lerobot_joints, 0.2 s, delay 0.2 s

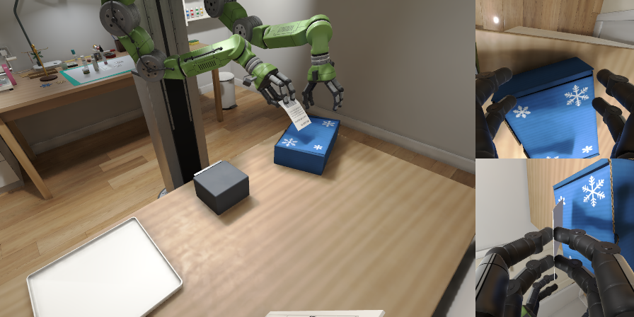R joints -42 -13 24 93 120 73 27, 544 33 186, 84 0 -54, -54 -1 -84, 0, tips 19 -7 145, 18 5 146, -18 5 146, -18 -7 146. L joints 0 0 46 55 146 108 -34, 590 204 120, 21 0 -98, 98 1 21, 92, tips 19 54 147, 18 -55 146, -18 -54 147, -18 55 147. Torso joints 817. Base. Camera 991 -655 554, -57 57 -59, 73 68 -6
{"right_j1.pos": -42.5, "right_j2.pos": -12.7, "right_j3.pos": 23.7, "right_j4.pos": 93.4, "right_j5.pos": 119.5, "right_j6.pos": 72.6, "right_j7.pos": 27.4, "right_grip.pos": 0, "right_thumb_x.pos": 18.6, "right_thumb_y.pos": -7.0, "right_thumb_z.pos": 145.4, "right_index_x.pos": 18.4, "right_index_y.pos": 4.9, "right_index_z.pos": 145.5, "right_middle_x.pos": -18.4, "right_middle_y.pos": 4.7, "right_middle_z.pos": 145.8, "right_ring_x.pos": -18.4, "right_ring_y.pos": -7.0, "right_ring_z.pos": 146.3, "left_j1.pos": 0.5, "left_j2.pos": 0.2, "left_j3.pos": 45.6, "left_j4.pos": 55.5, "left_j5.pos": 145.6, "left_j6.pos": 108.0, "left_j7.pos": -34.5, "left_grip.pos": 73, "left_thumb_x.pos": 18.8, "left_thumb_y.pos": 53.7, "left_thumb_z.pos": 146.6, "left_index_x.pos": 18.4, "left_index_y.pos": -54.8, "left_index_z.pos": 146.2, "left_middle_x.pos": -18.4, "left_middle_y.pos": -54.3, "left_middle_z.pos": 146.8, "left_ring_x.pos": -18.4, "left_ring_y.pos": 54.5, "left_ring_z.pos": 146.5, "t1.pos": 817.3, "forward.pos": 0.0, "left.pos": 0.0, "turn_left.pos": 0.0}

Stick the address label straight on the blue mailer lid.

{"right_j1.pos": -42.2, "right_j2.pos": -13.4, "right_j3.pos": 23.8, "right_j4.pos": 94.2, "right_j5.pos": 119.9, "right_j6.pos": 72.3, "right_j7.pos": 27.3, "right_grip.pos": 0, "right_thumb_x.pos": 18.6, "right_thumb_y.pos": 0.1, "right_thumb_z.pos": 141.9, "right_index_x.pos": 18.4, "right_index_y.pos": -4.2, "right_index_z.pos": 141.5, "right_middle_x.pos": -18.4, "right_middle_y.pos": -5.7, "right_middle_z.pos": 141.4, "right_ring_x.pos": -18.4, "right_ring_y.pos": 6.1, "right_ring_z.pos": 139.9, "left_j1.pos": -0.1, "left_j2.pos": -0.3, "left_j3.pos": 46.0, "left_j4.pos": 55.9, "left_j5.pos": 145.1, "left_j6.pos": 108.3, "left_j7.pos": -34.1, "left_grip.pos": 74, "left_thumb_x.pos": 18.7, "left_thumb_y.pos": 53.3, "left_thumb_z.pos": 146.6, "left_index_x.pos": 18.4, "left_index_y.pos": -54.5, "left_index_z.pos": 146.2, "left_middle_x.pos": -18.4, "left_middle_y.pos": -54.7, "left_middle_z.pos": 146.9, "left_ring_x.pos": -18.4, "left_ring_y.pos": 54.7, "left_ring_z.pos": 147.0, "t1.pos": 817.3, "forward.pos": 20.1, "left.pos": 39.2, "turn_left.pos": 1.0}
